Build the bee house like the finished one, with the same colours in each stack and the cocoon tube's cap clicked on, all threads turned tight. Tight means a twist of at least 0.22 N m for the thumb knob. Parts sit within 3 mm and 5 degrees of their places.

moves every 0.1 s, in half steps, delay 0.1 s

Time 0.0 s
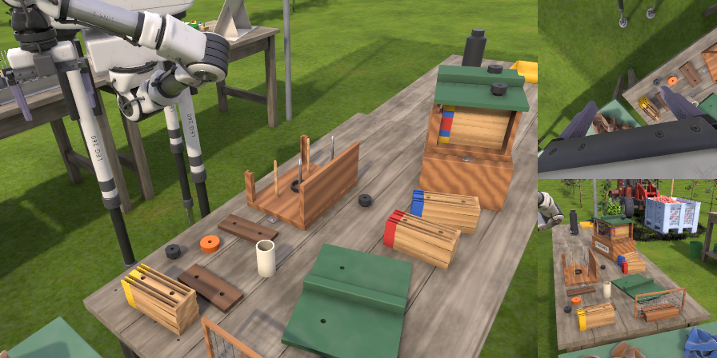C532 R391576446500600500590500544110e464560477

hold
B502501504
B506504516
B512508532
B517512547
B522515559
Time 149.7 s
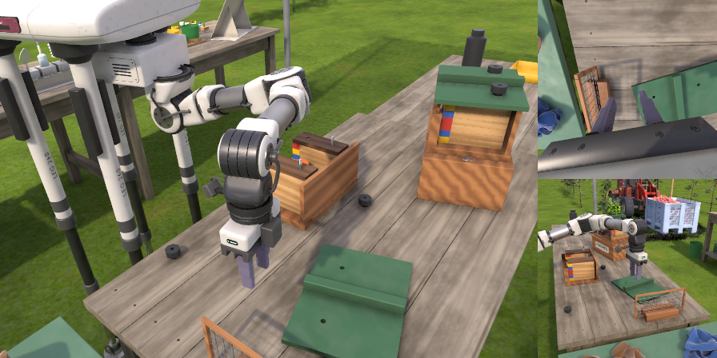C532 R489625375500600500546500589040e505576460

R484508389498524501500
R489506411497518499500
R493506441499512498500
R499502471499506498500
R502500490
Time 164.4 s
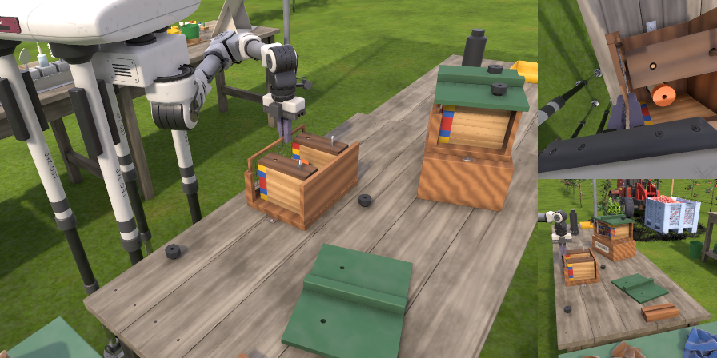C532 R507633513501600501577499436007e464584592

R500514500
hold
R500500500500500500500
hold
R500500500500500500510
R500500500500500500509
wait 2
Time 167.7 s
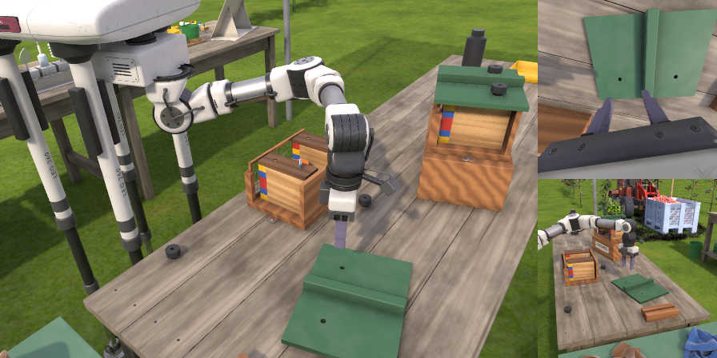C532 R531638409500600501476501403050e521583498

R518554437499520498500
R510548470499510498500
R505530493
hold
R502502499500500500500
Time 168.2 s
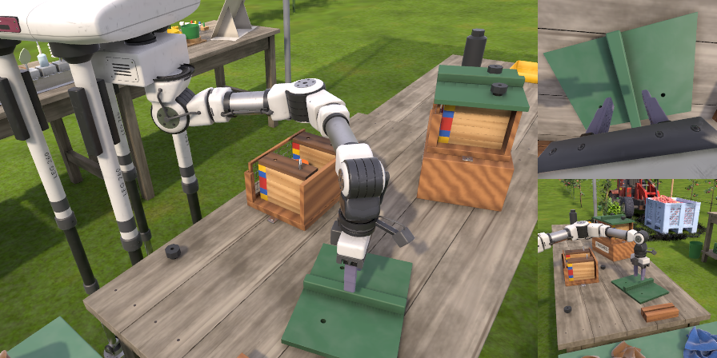C532 R534649395500600500462500407050e520591484

hold
hold
R501516502
R502532499
R504544498
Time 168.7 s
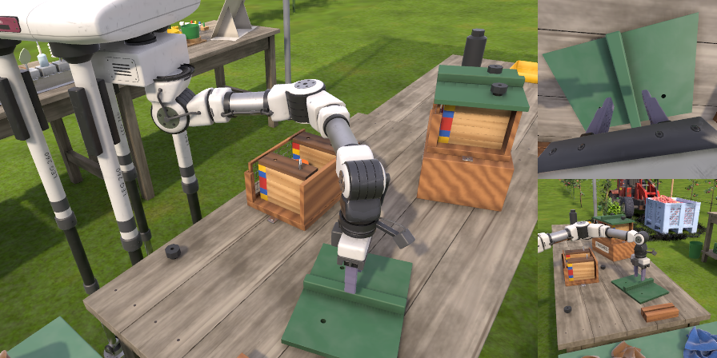C532 R535650394500600500462500407050e520591484

R503544496
R502540499
R500532500500502500460
R500516500500502500460
R500504500500500500460
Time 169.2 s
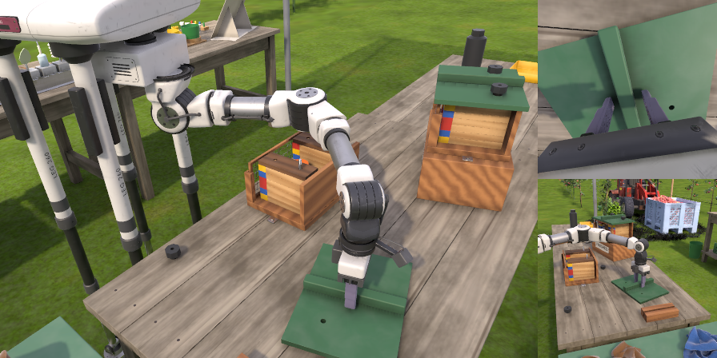C532 R535661394500600501462500408050e520596483

hold
R500500500500500500460
R500500500500500500468
R500500500
hold
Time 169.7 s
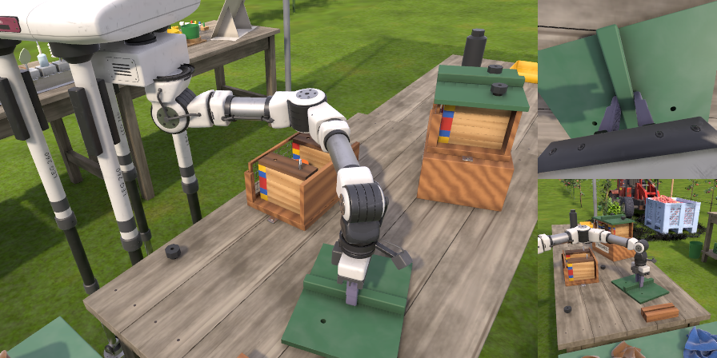C532 R535662394500600501462500408024e520597483

R500496500
R499474503500502500500
R500446509500508500500
R494420532499532498500
R489412559497558499500
R490412577500574500500
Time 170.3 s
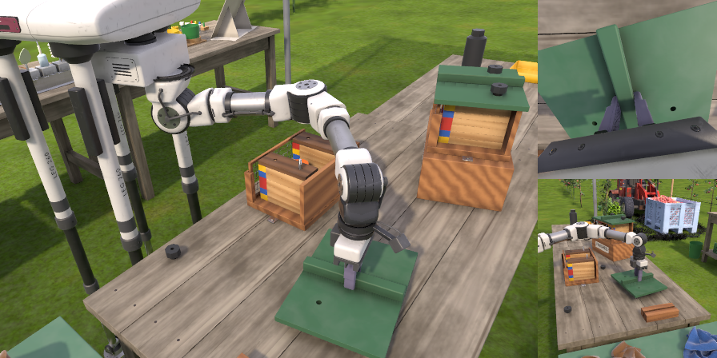C532 R534651398501600500448501414024e520592486

R489414580501578502500e507470580
R487416581500580500500
R486418583500580500500
R486418583502582499500
R486422583503584501500
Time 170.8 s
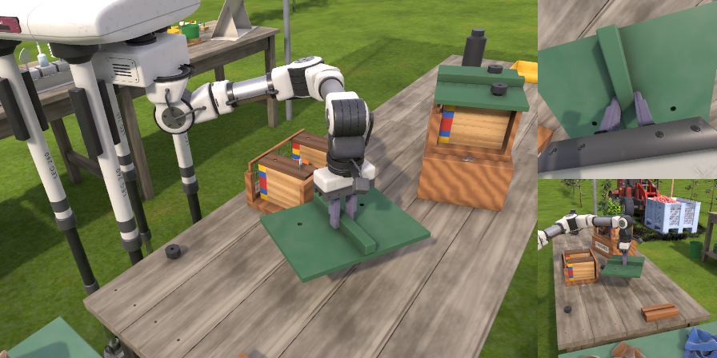C532 R531630419500600500405500468024e522583506

R485428586500586500500e488474578
R485440590500586500500e481468583
R485456590500588500500e480478584
R485472590503588501500e477484583
R487488589503588501500e475494584
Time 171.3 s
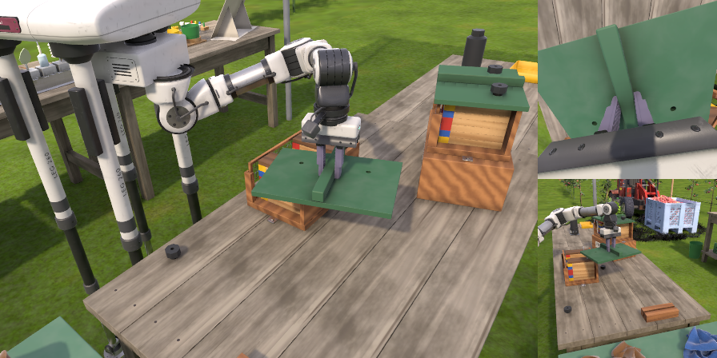C532 R528616438501600500407501536024e518577526

R485494590501588502500e468492588
R485498590500588500500e465500587
R485498590500588500500e458496586
R486500588500588500500e456498581
R486498588503588501500e448490580
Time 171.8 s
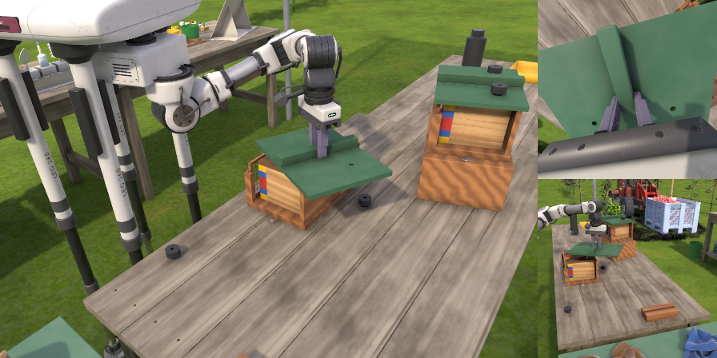C532 R524615461500600500460501592024e510576549

R484498589503588501500e445494577
R485498590502588499500e439498578
R486498588500586500500e434498574
R487498581501580502500e441508565
R489504559501560502500e461520547
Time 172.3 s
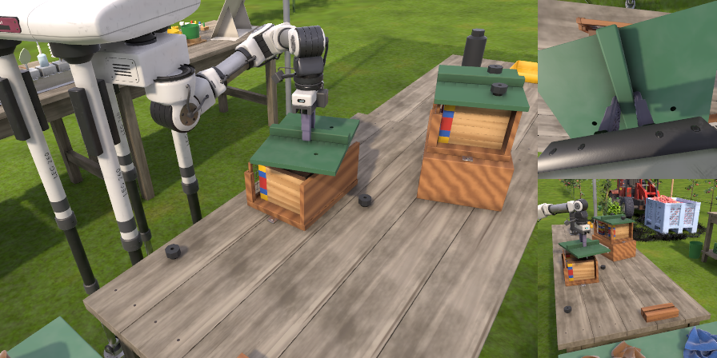C532 R520615486500600500543500590024e495576569

R494510537500538500500e480528528
R499508516502518499500e493516513
R500502504e499504503
Re500496500
hold
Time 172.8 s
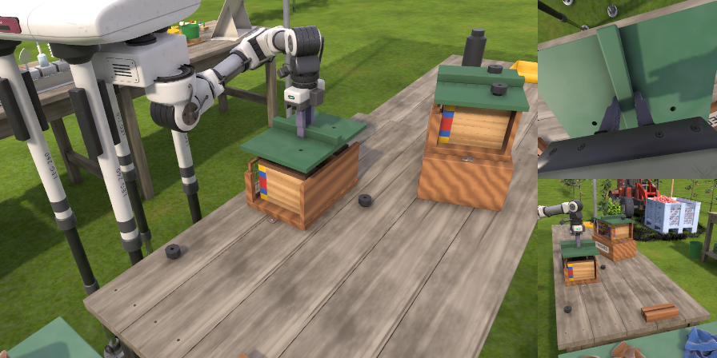C532 R519617493500600500564500577024e490580575

R498500501
R496508502
R496514500
R496510500
hold
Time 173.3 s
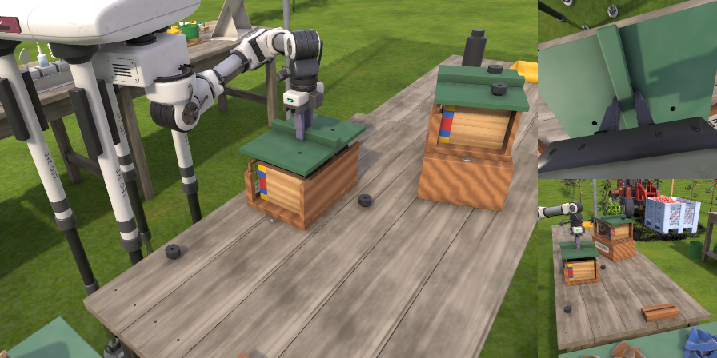C532 R518619493500600501564500577024e490581576

R500498500
hold
hold
R500504500
R502512499
R502520499
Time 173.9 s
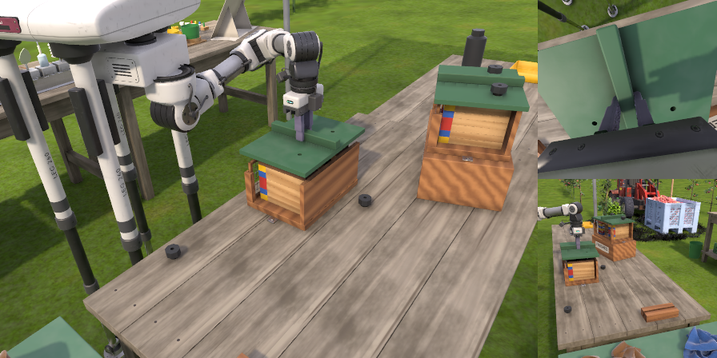C532 R518620493500600501564500577024e490581576

R499524498
R497526499
R498524501
R500514500
R500504500
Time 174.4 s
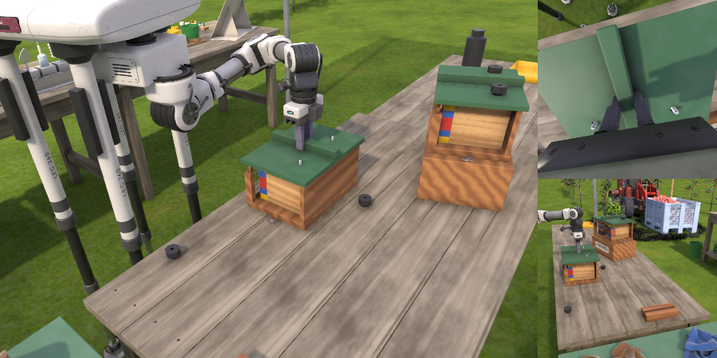C532 R518627493500600501564500577024e490585577

hold
hold
R500500500500500500516
hold
hold
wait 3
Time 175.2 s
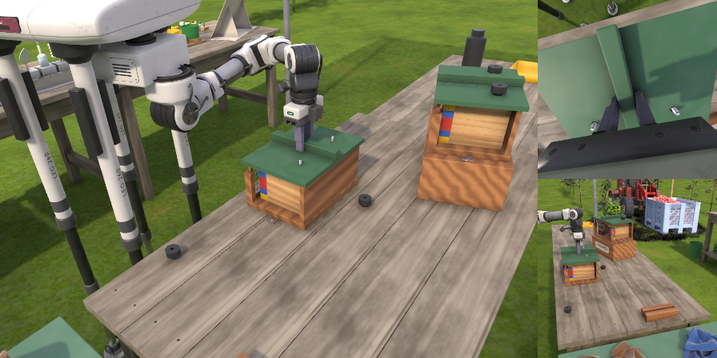C532 R518627493500600500564500577027e490585577

hold
hold
R500486500
R500462500
R508446498500482500514
R522444491500454500500
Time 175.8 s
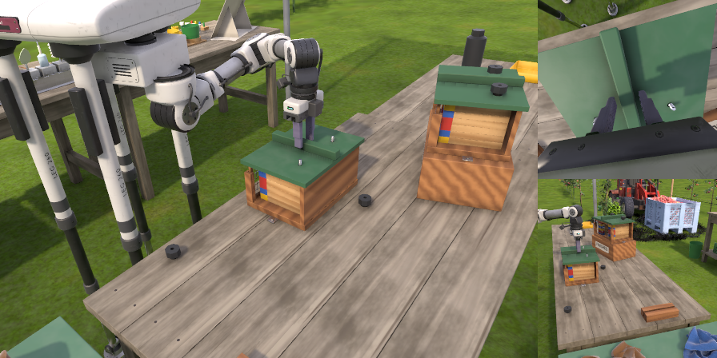C532 R518622493500600500563500578040e490584576

R534458487500430500500e500440478
R539478485500418500500e501442475
R541494484500412500500
R543498483500412500500
R543500483498412501500
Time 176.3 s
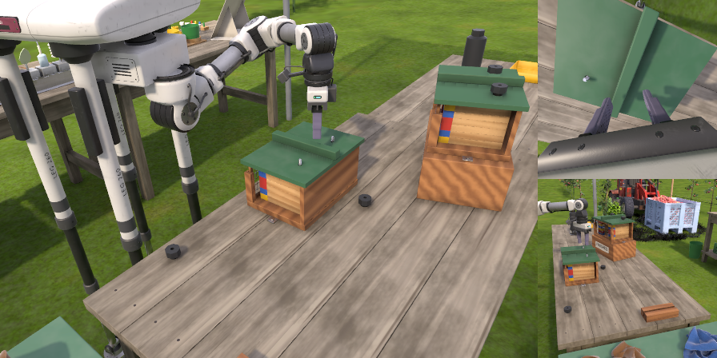C532 R527615489500600500503500600054e491571571

R543500483498412501500e521494476
R541500484500412500500e521498476
R541502484500412500500e523502475
R541500484502412499500e523502475
R543500483500412500500e520496474
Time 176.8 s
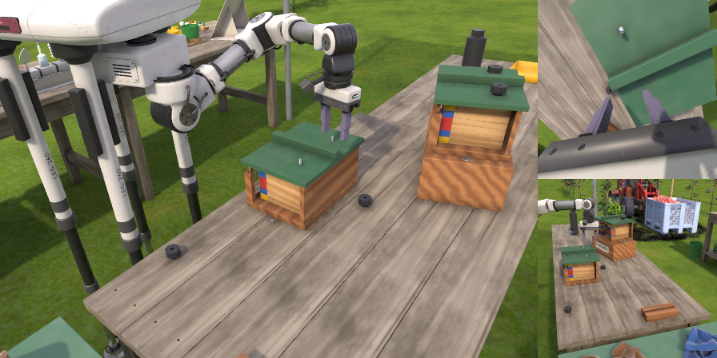C532 R538615485499600500432499573054e495567565

R544500485500412500500e523504475
R542500486499412498500e523506475
R541502484499414498500e519498475
R541506484500414500500e520500472
R539526485500418500500e527522478
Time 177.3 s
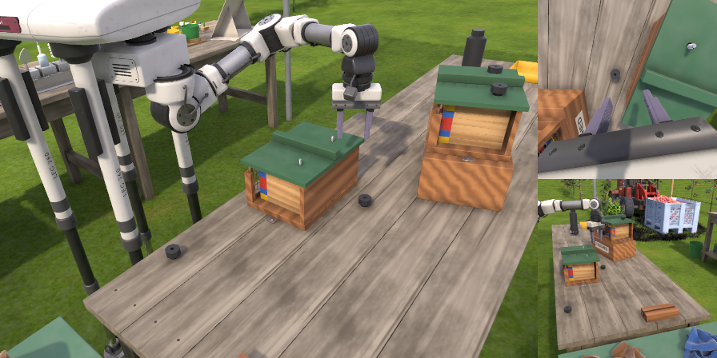C532 R549615481499600499400500505054e501568558

R533558486500430500500e526534485
R528586488500444500500
R521602492500456500500
R517608494499464498500
R514608493499468498500
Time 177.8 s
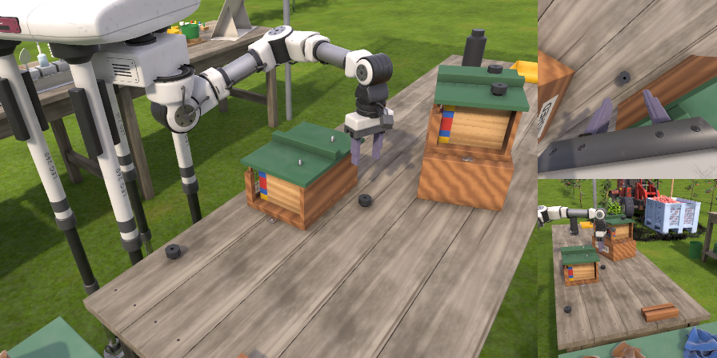C532 R556634478499600500412499453054e507575554

R511592495500478500500
R505568497500488500500
R502540499
R500516500
hold
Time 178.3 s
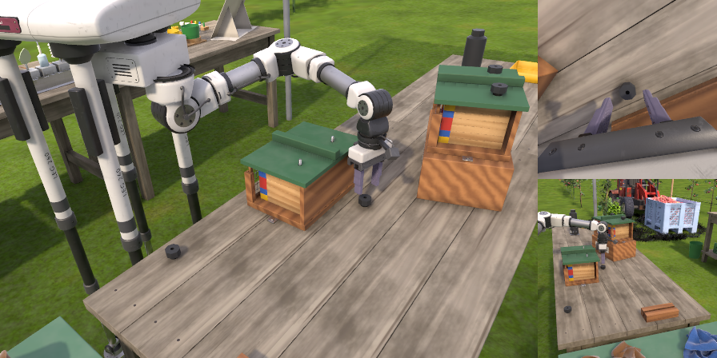C532 R558652477500600500419499441054e510583553

hold
R498502501500506500500
R498504501500510500500
R498506501502514499500
R499510503502516499500
R498528501500512500500
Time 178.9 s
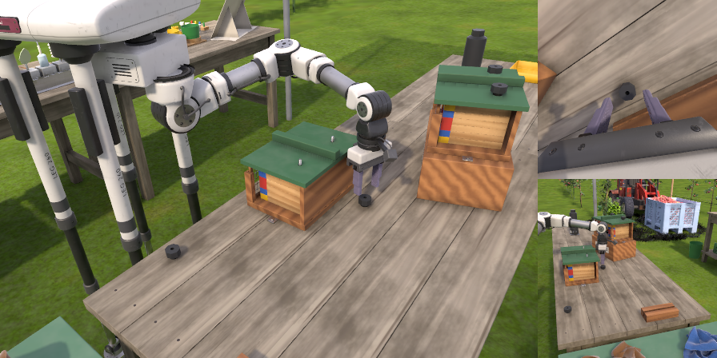C532 R558653477500600500416500446054e510584553

R500546500500506500500
R500548500
R500540500500500500460
R500522500500500500460
R500508500500500500460
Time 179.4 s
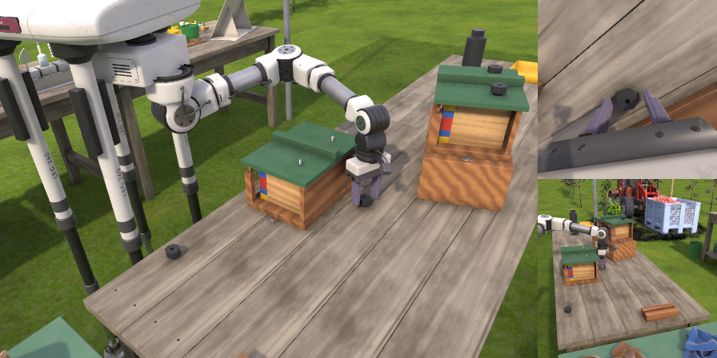C532 R558661477500600500413500451054e511589553

R500500500499500498460
R500500500500500500467
R500500500500500500500
R500496500
R500474500
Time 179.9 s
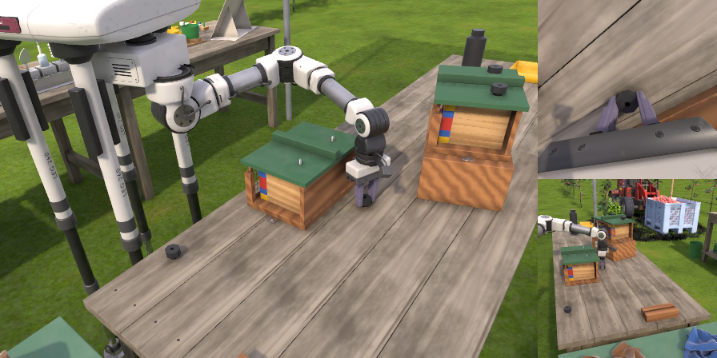C532 R558663477500600500413500451033e511589553

R500444500
R500414500500498500500
R499396503500492500500
R495388507500474500500
R488388513500452500500
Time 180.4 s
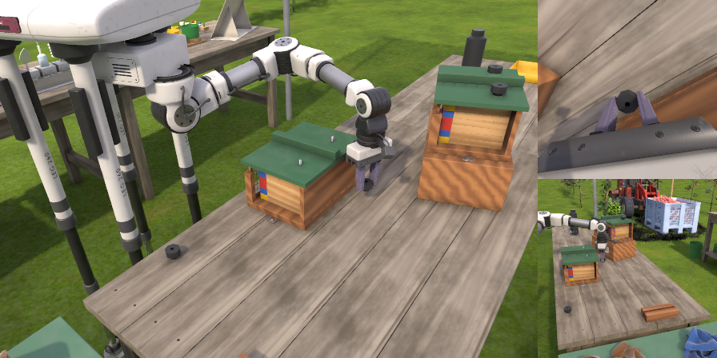C532 R558648478500600500414500449033e509581554

R484396517501430502500e476450510
R480406519501418502500e479470513
R479432522501412502500e478476518
R479458522500410500500e483494520
R479476522500410500500e483494520
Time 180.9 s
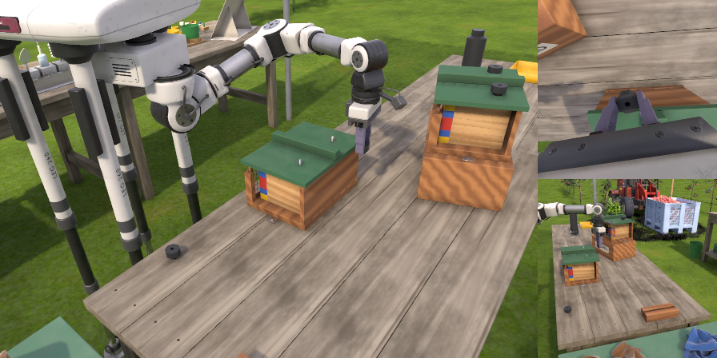C532 R554623482500600500457500410033e503570556

R479486520500410500500e481492521
R479490522500410500500e484500522
R479494522500410500500e481498521
R479496522499410503500e481498521
R479494520501410502500e485502519
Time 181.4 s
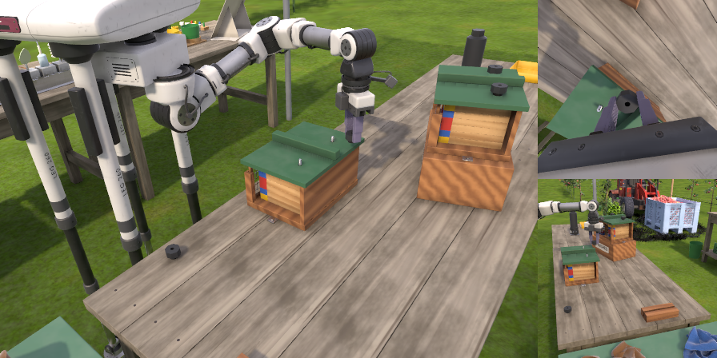C532 R548619487501600500535500406033e498569562

R479494520500412500500e479496522
R479496522500412500500e479498522
R479494522500410500500e479500522
R479496522500410500500e478492518
R481496521500412500500e470476515
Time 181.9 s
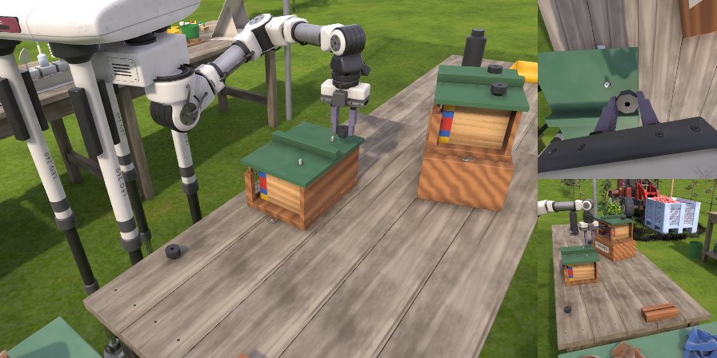C532 R543617492500600500591500458033e493569567

R480496519500418500500
R485504514501438502500
R491510509499462503500
R497510504498482501500
hold
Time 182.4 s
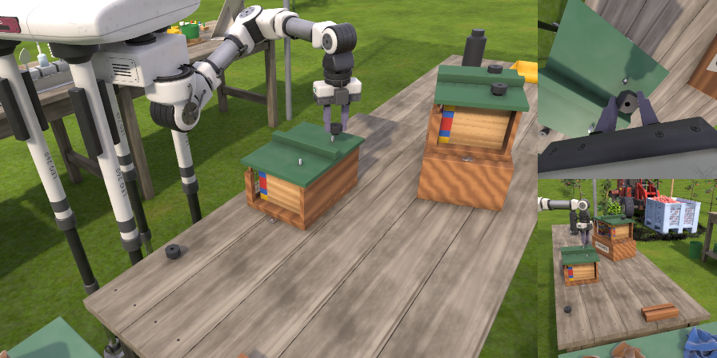C532 R539618497500600500598500518033e487563570

R500500500
hold
R499502503
R498506514
R497512524
R497516524
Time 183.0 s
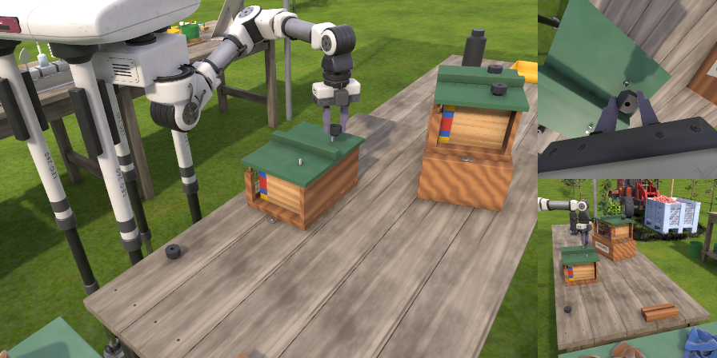C532 R539619498500600500598500520033e486564571

R496518515
R498518505
R501518502
R500518500
R502518499
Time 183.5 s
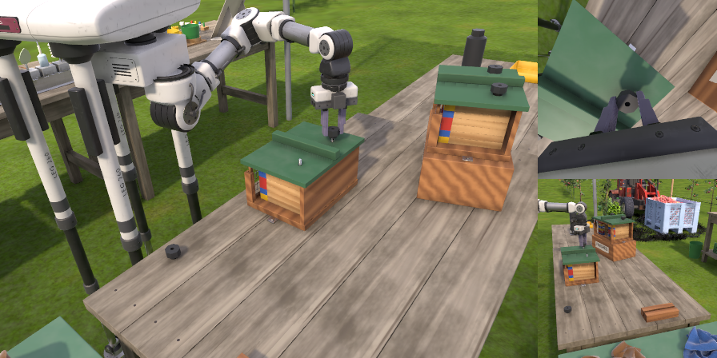C532 R538623501500600500598500520033e484566574

R500508500
hold
hold
R500504500500548500500
R500502500500598500500
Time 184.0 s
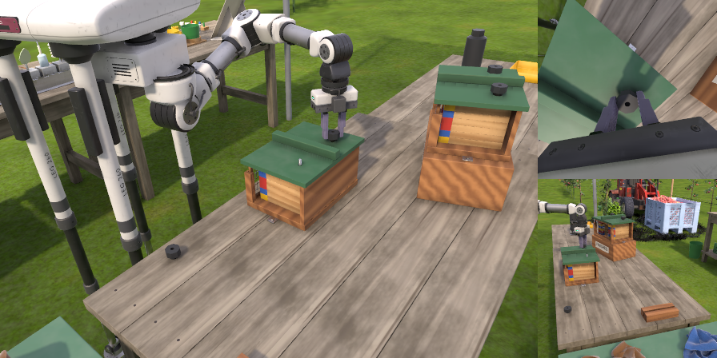C532 R538624501500600500598500520033e484566574

R500502500500624500500e519552511
R500502500500626500500
R500502500500626500500
R498502501500626500500
R498502501500626500500
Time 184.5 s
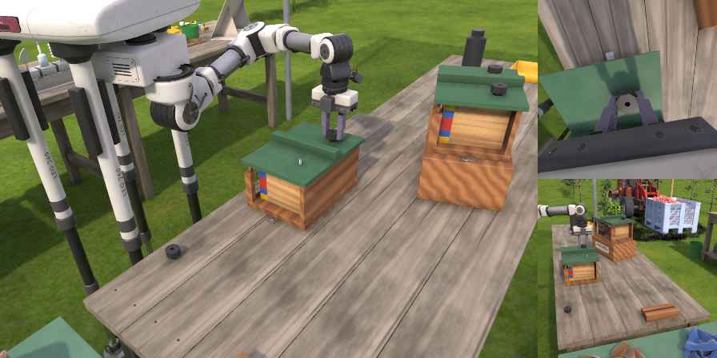C532 R538624501500600500579500439033e488577576

R498502501500626500500e503512501
R498502501500628500500
R498502501500628500500e498500501
R499502503500626500500e498498501
R497502504502626499500e498498501
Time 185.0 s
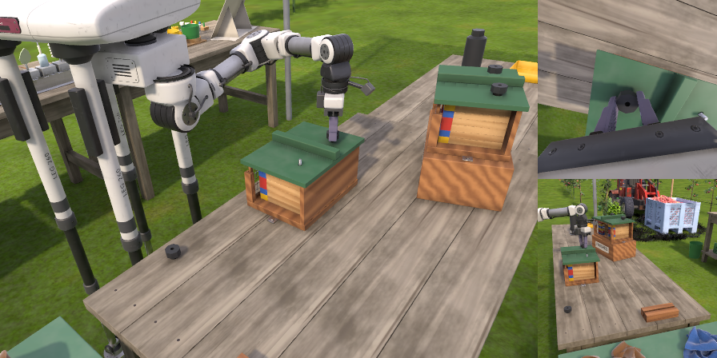C532 R539625501500600500482500402033e490581576

R497502504502626499500e496496502
R497502504500626500500
R499502503502626499500e498498501
R500502504502626499500e498498501
R500502504502626499500e499504503
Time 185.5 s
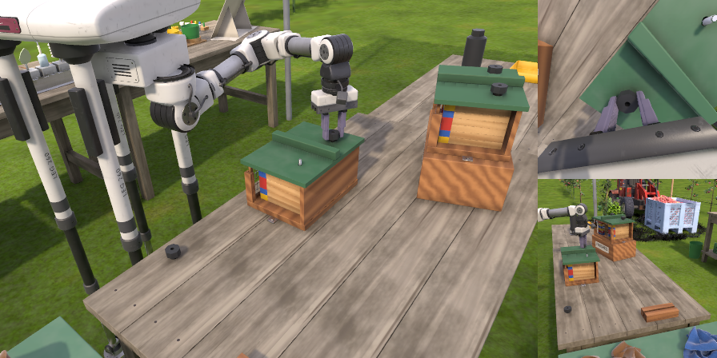C532 R538625501500600500404500471033e490581576

R500502504502626499500e496498502
R500502504502628499500
R500502504502626499500e495494503
R502502504502626499500e496494502
R502502504502626499500e498498501
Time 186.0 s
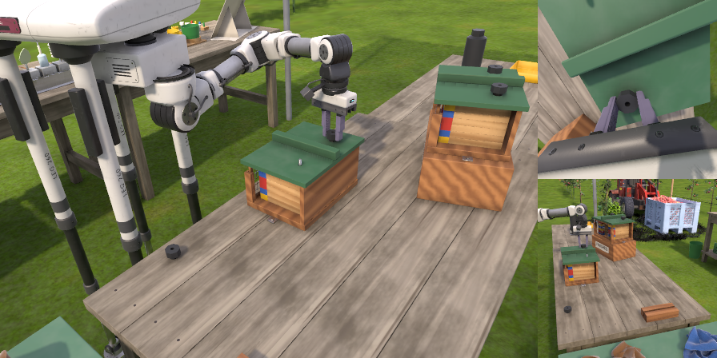C532 R538625501500600500439500580033e490582576

R502502504502626499500e498498501
R502502504502626499500
R502502504502626499500
R501502502500620500500e509528500
R501502502500578500500
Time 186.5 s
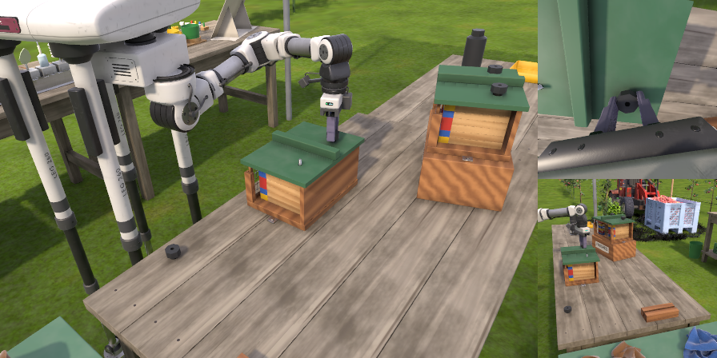C532 R538625501500600500543500590033e491584576

hold
R501502502500506500500
hold
hold
R501502502500500500510
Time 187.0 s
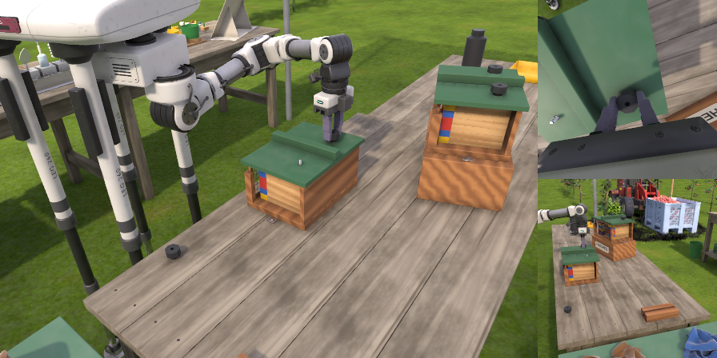C532 R538625501500600500571500570033e491585576

hold
hold
hold
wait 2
R500500500500494500500
R500500500500454500500
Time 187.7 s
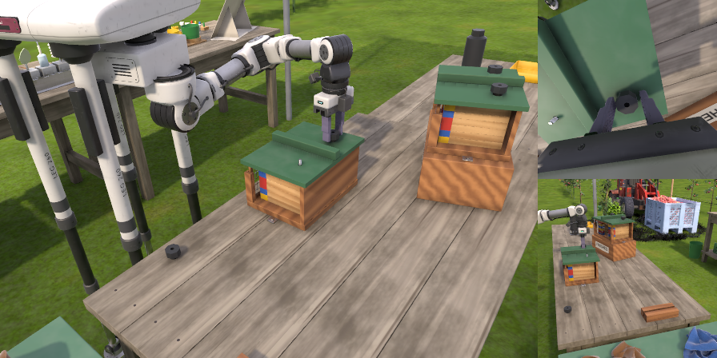C532 R538625501500600500571500571043e491586576

R500500500500410500500
R500498500502384499500
R500500500500380500500
R500500500500380500500
R500500500499380498500
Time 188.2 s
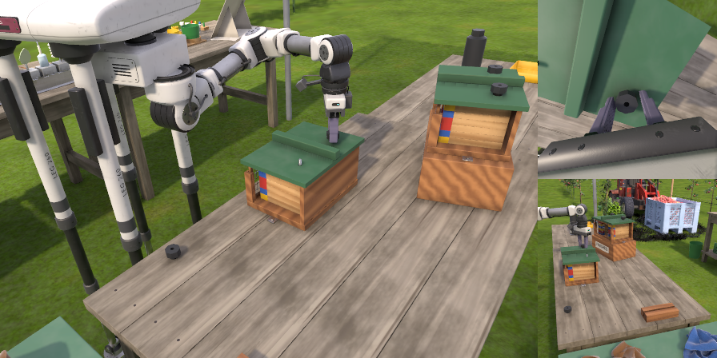C532 R538625501500600500506500600043e489579576

R499500498499380498500
R500500500500380500500
R500500500500380500500e495484498
R500500500500380500500
R500500500500380500500e501504502
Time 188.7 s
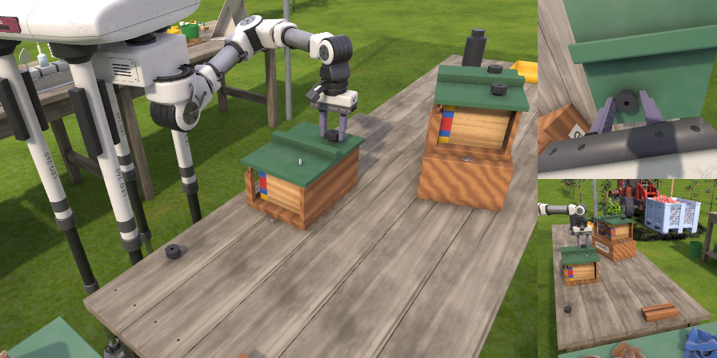C532 R538625501500600501411500545043e486571575

R500498500500380500500e498498501
R500500500499380498500e504512503
R500500500499380498500e498500501
R500502500500380500500e500500500
R500500500500380500500e500500500
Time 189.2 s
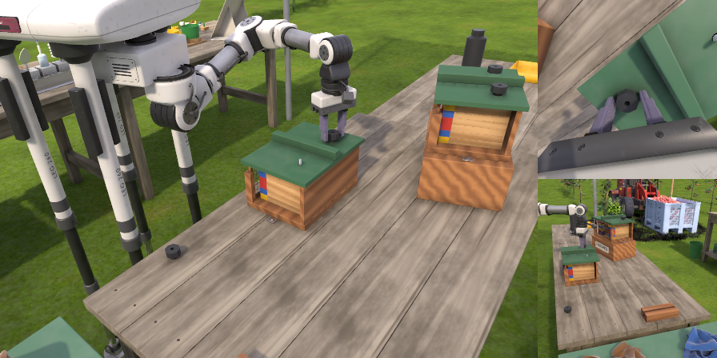C532 R538625501500600500417500445043e486571575

R500500500500380500500e501502502
R500500500499380498500e499504503
R500500500500380500500e497492499
R500500500500380500500e500500500
R500500500500378500500e497494499
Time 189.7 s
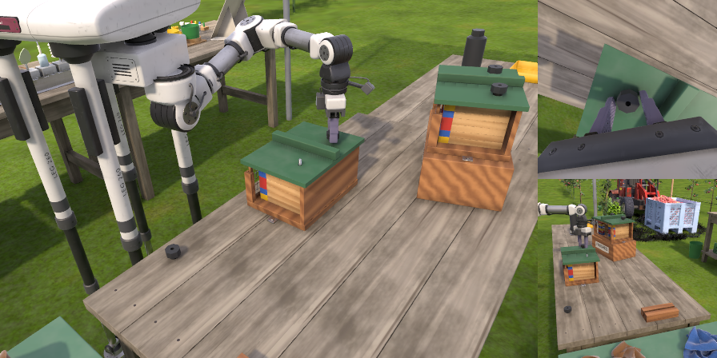C532 R538625501500600500496500400043e486571575

R500500500500378500500e501508502
R500500500500380500500
R501500497500380500500e501504502
R500500500500380500500e500498500
R500500500500388500460
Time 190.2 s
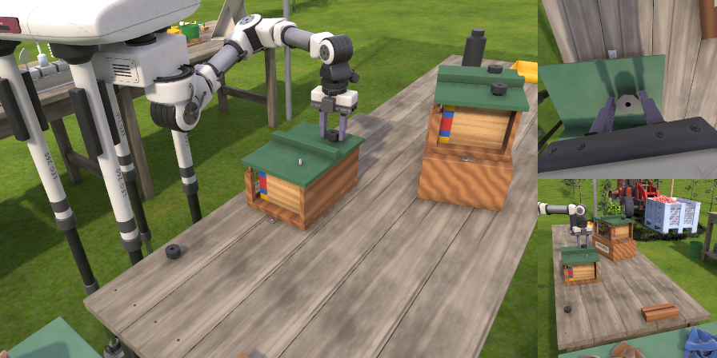C532 R538625501500600500591500458043e486570575

R500500500500426500460
R500500500500470500460
R500500500
R500500500500500500467
hold
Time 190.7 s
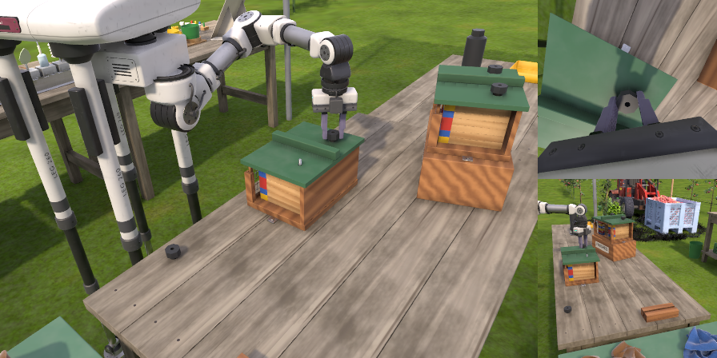C532 R538625501500600500600500500033e485567574

R500500500500508500500
R500500500500548500500
R500500500500590500500
R500500500500614500500e516548510
R498500501500620500500
R498500501500622500500
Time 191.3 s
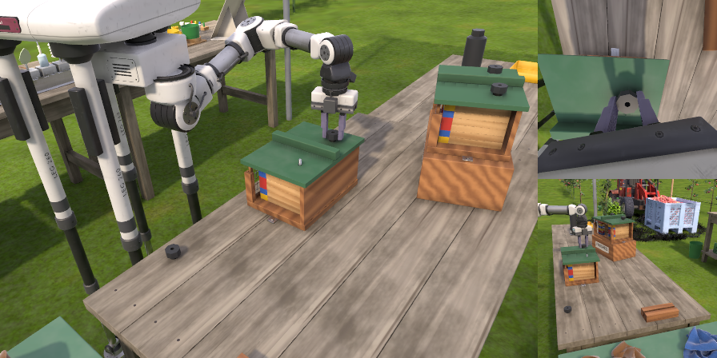C532 R538625501500600500587500450033e487573575

R498500501500620500500
R498500501500620500500
R498500501500620500500e504506498
R499500503500620500500
R499500503500620500500e496496502
